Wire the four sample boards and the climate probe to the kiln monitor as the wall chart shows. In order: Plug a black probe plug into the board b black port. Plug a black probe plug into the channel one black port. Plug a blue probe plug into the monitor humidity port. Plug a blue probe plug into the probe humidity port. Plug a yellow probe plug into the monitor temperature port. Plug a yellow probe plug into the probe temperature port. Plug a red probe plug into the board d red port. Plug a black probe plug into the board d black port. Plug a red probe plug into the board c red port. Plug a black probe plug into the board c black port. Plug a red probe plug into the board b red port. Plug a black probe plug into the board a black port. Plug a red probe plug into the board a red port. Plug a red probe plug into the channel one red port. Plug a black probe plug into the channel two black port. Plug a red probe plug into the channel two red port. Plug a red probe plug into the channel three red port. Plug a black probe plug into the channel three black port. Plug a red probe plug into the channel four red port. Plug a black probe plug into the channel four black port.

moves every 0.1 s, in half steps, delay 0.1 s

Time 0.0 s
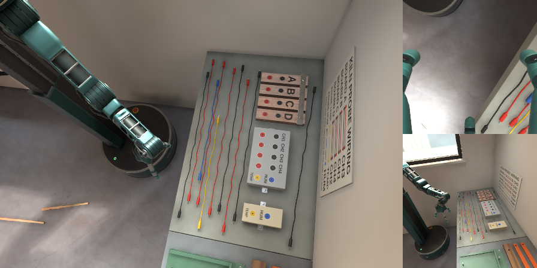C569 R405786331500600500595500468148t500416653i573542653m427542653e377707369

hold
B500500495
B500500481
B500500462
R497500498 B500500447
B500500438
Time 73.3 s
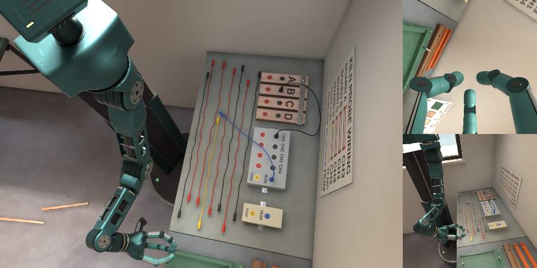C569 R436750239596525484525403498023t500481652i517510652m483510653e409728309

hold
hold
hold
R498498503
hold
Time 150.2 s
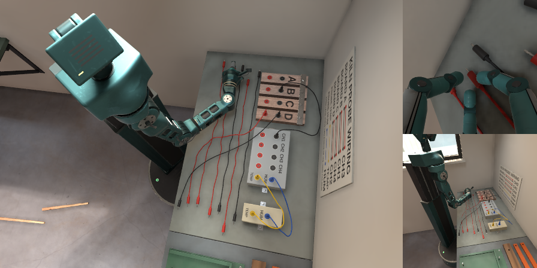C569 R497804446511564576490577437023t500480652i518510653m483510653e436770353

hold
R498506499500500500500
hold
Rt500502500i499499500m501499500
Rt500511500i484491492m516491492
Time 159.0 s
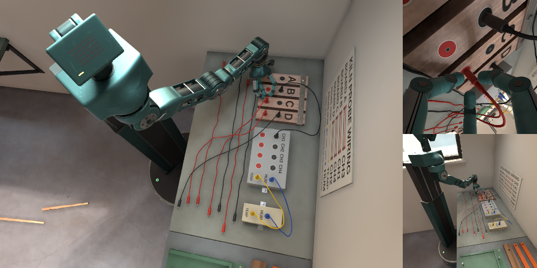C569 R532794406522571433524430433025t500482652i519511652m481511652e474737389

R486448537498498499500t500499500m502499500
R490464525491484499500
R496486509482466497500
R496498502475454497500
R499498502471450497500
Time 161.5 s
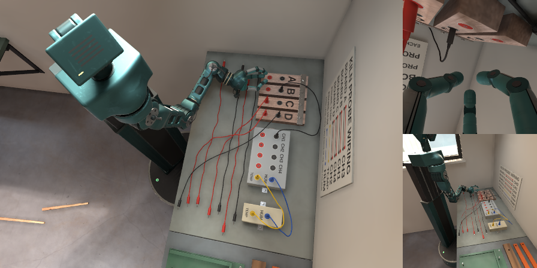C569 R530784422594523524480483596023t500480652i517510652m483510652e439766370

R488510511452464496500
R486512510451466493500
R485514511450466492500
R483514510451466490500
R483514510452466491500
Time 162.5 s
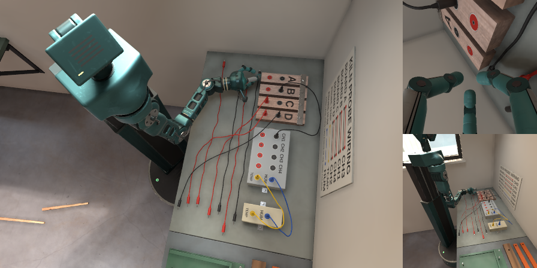C569 R521793430574547547434564540023t500480652i517510652m483510652e431770355

R487518508453466484500
R490514508455470483500
R494508505472482490500
R498504503
R500500500500498500500
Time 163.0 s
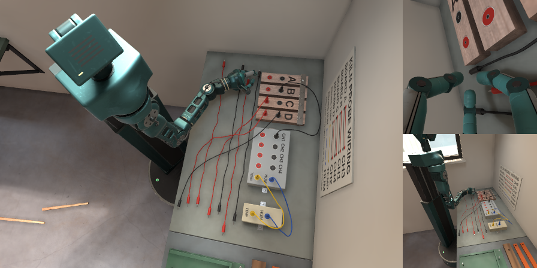C569 R519796432569555546438579499023t500480652i517510652m483510652e429771352

R500500500
hold
R500500500497498498500
R499506504480488491500
R498512506464476485500
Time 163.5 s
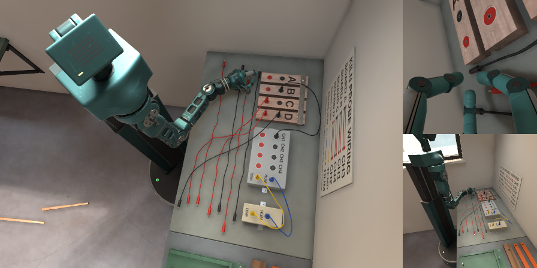C569 R519797432569555547440580496023t500480652i517510652m483510652e429771352

R501510506466476486500
R502506501476482488500
R502502501487490494500
hold
R500498500500500500500
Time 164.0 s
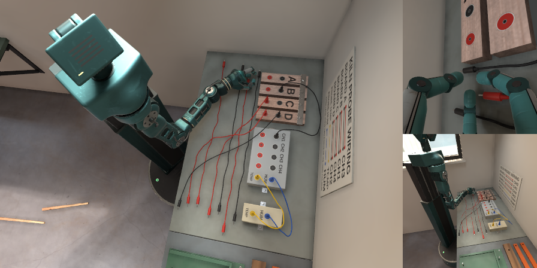C569 R519799433568559544451581468023t500480652i517510652m483510652e429771351

R500500500
hold
hold
R513506509500498500500
R527514517500496500500
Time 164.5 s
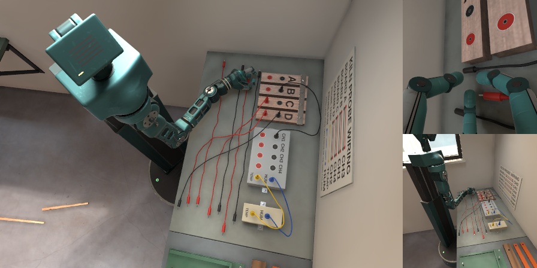C569 R519799433568559544451581468023t500480652i517510652m483510652e429771351

R535518520500494500500
R533518519500494500500
R519518511
R505520503
R498516499
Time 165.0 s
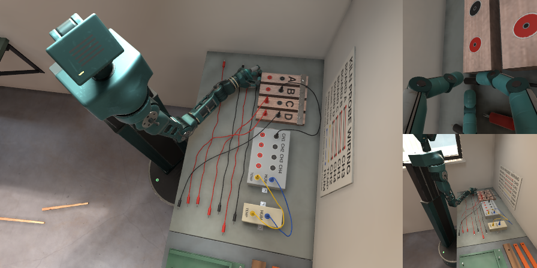C569 R526804437566559547452581466023t500480652i517510652m483510652e435769357

R497510500
R492506501
R483504503i501501501
R474502506
R467502509
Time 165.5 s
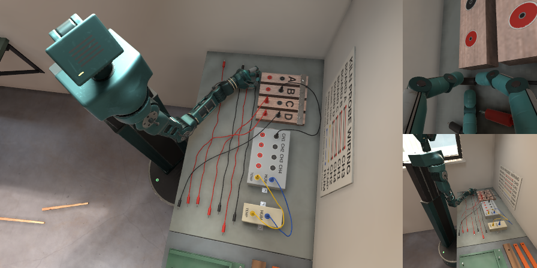C569 R524806438566558547452581466022t500480652i516509652m483510652e435769357

R465502508
R468502507i502501501
R477502506
R482502505
Ri502501501
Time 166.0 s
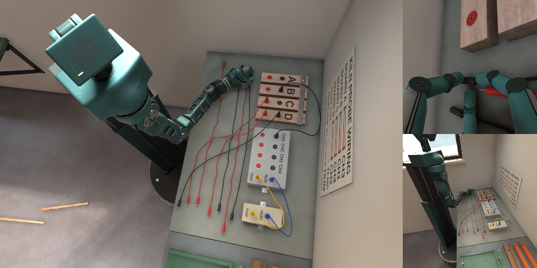C569 R516806440566558547452581466022t500480652i516509652m483510652e432770355

hold
R497502500i502501501
Ri503501501
Ri503502501
Ri503502501
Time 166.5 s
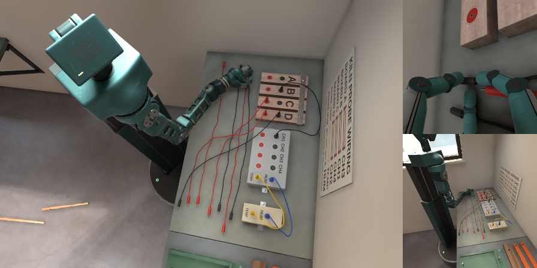C569 R516805440566558547452581466023t500480652i517510652m483510652e431770355

R500500500i503501501
R500488500i502501501
R498476499503500502500i502501501
R498474499514504508500
R501478498524510514500i499499499
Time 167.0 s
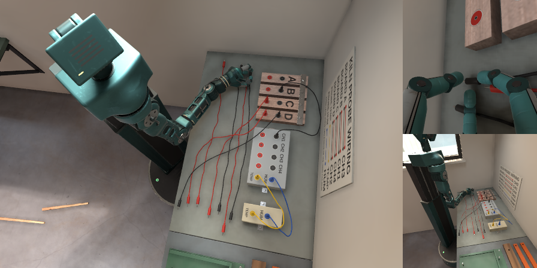C569 R515802440565558548451581468024t500480652i519511653m483510652e431770354

R501476498537516521500
R501472498547520528500
R501472498550520530500
R503474500550520530500
R504476498549520532500
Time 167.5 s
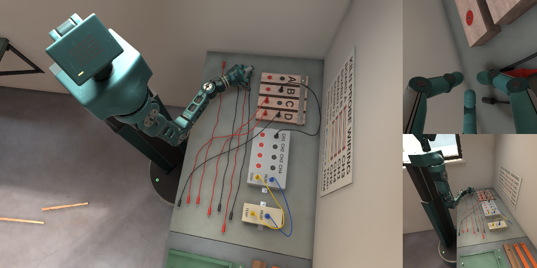C569 R516795440561552560431572508023t500480652i517510652m483510652e430771353

R504476498549520532500
R504476498549520532500
R501478498548518533500
R501480498548518533500
R501482498548518533500
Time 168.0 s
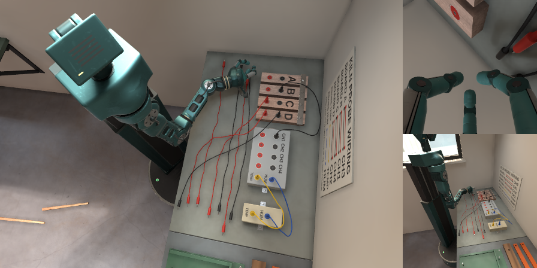C569 R516789439558540571419534547023t500480652i517510652m483510652e430771353

R503484500548516533500
R503484500546516535500
R503486500547516538500
R502486501548518536500
R500490500546518535500
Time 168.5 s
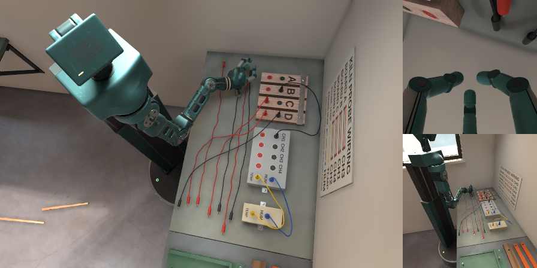C569 R517784439559526577425481564023t500480652i517510652m483510652e430771354

R500490500545516537500
R501492498544516538500
R500494500544516538500
R500496500544516538500
R500498500544516538500
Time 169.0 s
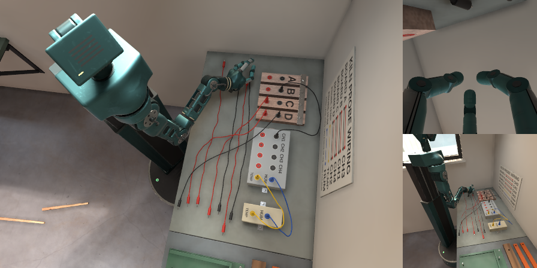C569 R517782439564515575451433555023t500480652i517510652m483510652e431770354

R500500500544516538500
R501500498543516540500
R501502498542516541500
R500504497542518541500
R500506497542518541500
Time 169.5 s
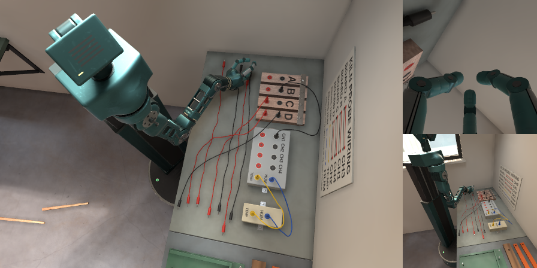C569 R517782439571510569489404525023t500480652i517510652m483510652e432770354

R500506497541518543500
R500506500539518542500
R500508500539518542500
R500510497538518544500
R500510497538518544500
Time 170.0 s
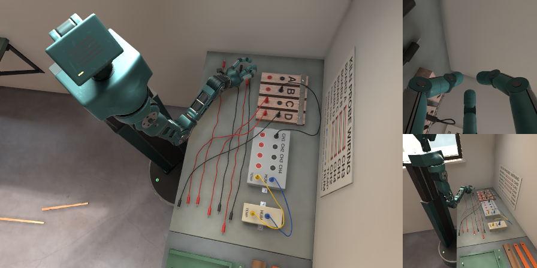C569 R517784438578516561530406486023t500480652i517510652m483510652e433770354

R500510497538520544500
R500510497537520545500
R500510497537518545500
R501510496537518545500
R500512497534520546500
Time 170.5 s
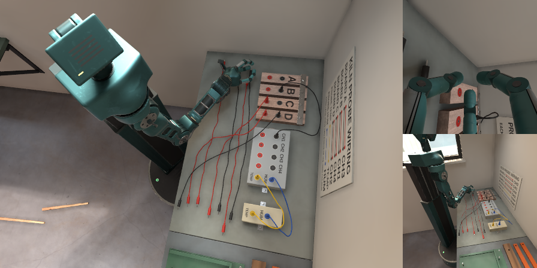C569 R517787437579530554559437449023t500480652i517510652m483510652e434770354

R500510497534520546500
R500510497534520546500
R501512496534520546500
R501512496534520546500
R501510496533520547500
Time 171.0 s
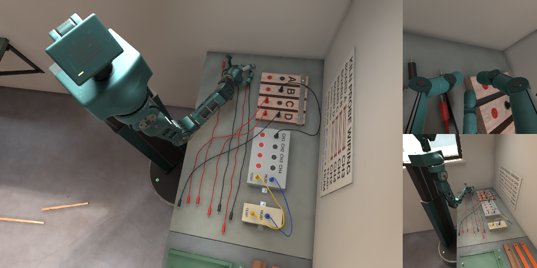C569 R517791436572547551564486424023t500480652i517510652m483510652e435770353

R500510497533520547500
R500512497533522547500
R498512496532520549500
R499510494528518544500
R500506497516510526500
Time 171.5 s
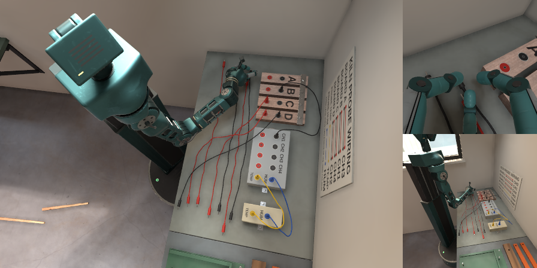C569 R517794435557561555543536417023t500480652i517510652m483510652e436770353

hold
hold
R500500500503502502500
R500504497513508519500
R501510496524516539500
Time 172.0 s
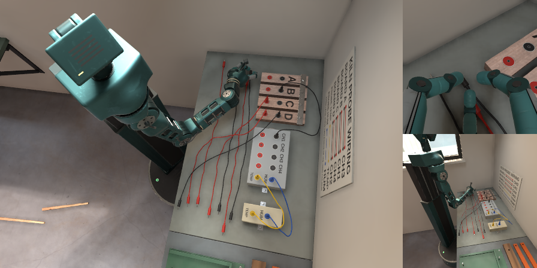C569 R516795435553563557535545418023t500480652i517510652m483510652e437770352

R502512494529520549500
R499512494530520551500
R499512494530518551500
R499512494528518547500
R502508494522514538500
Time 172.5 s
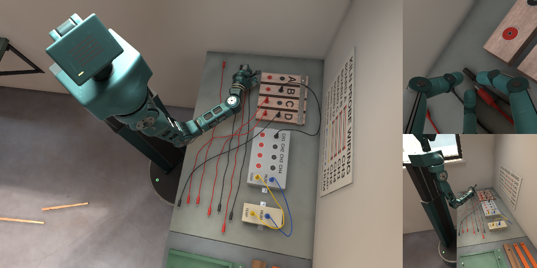C569 R516798434533566567494573432023t500480652i517510652m483510652e437770352

R499506494516510526500
R500502497508506513500
hold
R500500500500500500500
hold
R500502503
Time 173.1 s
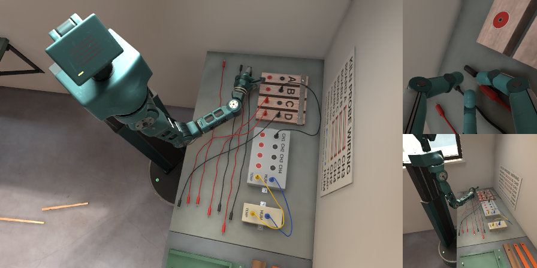C569 R515799434527564572477577440023t500480652i517510652m483510652e438770351

R504504515
R509508529
R510516534
R509526533
R507530522
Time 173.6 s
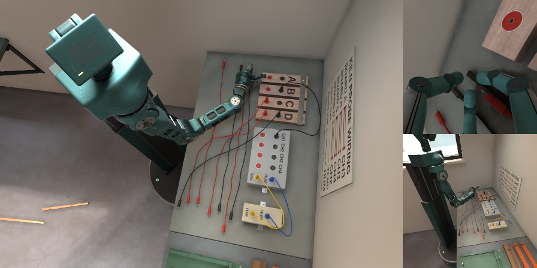C569 R517802439527564572477577440023t500480652i517510652m483510652e441769354

R503528510
R502516501
hold
Ri501500501
Rm499501501
Rt500510500i491495500m509495500
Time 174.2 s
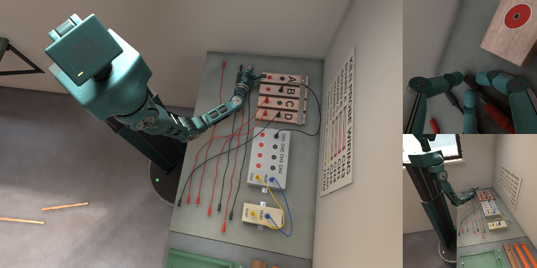C569 R518806442527564572478577440022t500480652i516509652m484509652e444768356

Rt500511501i481489489m516491493
Rt500509500i484490489m514492493
Ri487494490m510495494
Ri489495493m510496495
Ri489496494m510496495
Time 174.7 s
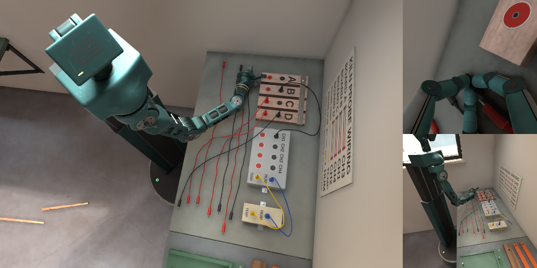C569 R518806442527564572477577440007t500491653i511506649m488507652e444768356

Rt500502499i490496494m510496494
hold
hold
hold
Rt500511494i491495496m513493493
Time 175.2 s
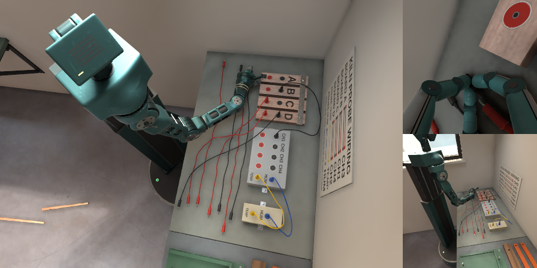C569 R518807442527564572477577440007t500492652i511506649m488507651e444768356

Rt500523485i477487484m527485480
Rt500529477i466481470m537479466
Rt500524482i466481469
Rt500522482i467481470m534480468
hold
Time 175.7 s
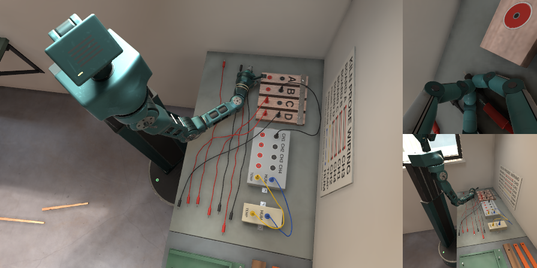C569 R518806442527564572478577440000t500500647i511506650m490506650e444768356

hold
Rt500495503
Rt500492505
Rt500489506
Rt500496502
Rt500503498
Rt500506497
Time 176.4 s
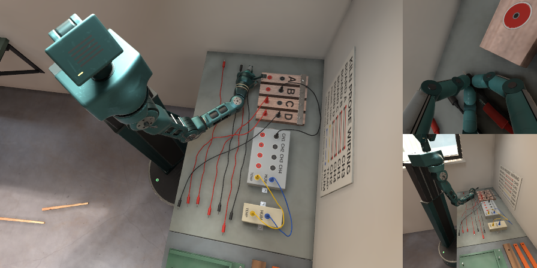C569 R518806442527564572478577440005t500492652i511506650m490506650e444768356

hold
hold
hold
R498490499
R501472498498498499500
R503456500496488492500
